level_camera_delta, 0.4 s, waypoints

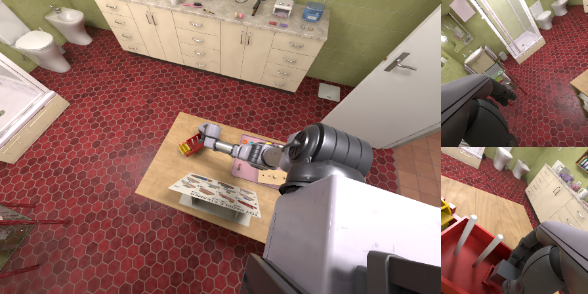R -108 925 508, 0 100 0, -57 0 82, 18, tips 14 31 124, 22 63 125, 5 64 125, -12 43 56, -28 40 51. L -181 282 -306, 0 100 0, 94 0 -35, 96, tips 15 12 123, 26 -105 124, 5 -106 125, -16 -106 122, -40 -102 103. Base. Head -69 65. Camera 980, 0 91 42, 100 0 0

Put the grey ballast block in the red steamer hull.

R500504499500500500486t506537481i498478491m500481491r500499500l500500500 L500500500 B500500500 E500500
